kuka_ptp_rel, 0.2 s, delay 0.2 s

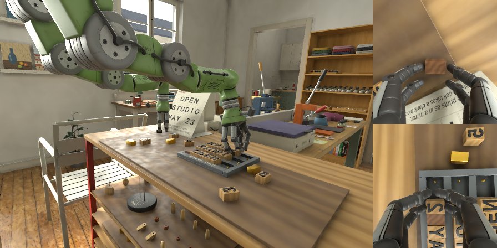R joints -12 30 41 19 126 111 -30, 637 -158 48, 3 -31 -95, -99 -10 0, 5, tips 18 -13 142, 18 8 141, -18 26 146, -18 -25 146. L joints 14 23 38 35 141 118 9, 604 327 32, 0 0 -100, 46 89 0, 46, tips 19 31 147, 18 -31 147, -18 -30 147, -18 31 147. Torso joints 710. Base. Camera 42 -614 285, 60 78 -20, 80 -60 3

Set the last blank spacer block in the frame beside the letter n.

R: PTP_REL {A1 0.02, A2 0.17, A3 -0.07, A4 -0.08, A5 -0.01, A6 0.03, A7 -0.05}
R: GRIP(42.3)
R: SET_thumb({thumb_x 0.0, thumb_y -6.3, thumb_z 0.9})
R: SET_index({index_x 0.0, index_y 8.9, index_z 1.9})
R: SET_middle({middle_x 0.0, middle_y 9.3, middle_z 1.6})
R: SET_ring({ring_x 0.0, ring_y -9.8, ring_z 2.0})
L: PTP_REL {A1 -0.01, A2 0.06, A3 -0.06, A4 -0.04, A5 0.01, A6 -0.03, A7 0.03}
L: GRIP(21.2)
L: SET_thumb({thumb_x 0.0, thumb_y 2.9, thumb_z -1.5})
L: SET_index({index_x 0.0, index_y -2.2, index_z -1.4})
L: SET_middle({middle_x 0.0, middle_y -2.8, middle_z -1.4})
L: SET_ring({ring_x 0.0, ring_y 1.8, ring_z -1.4})
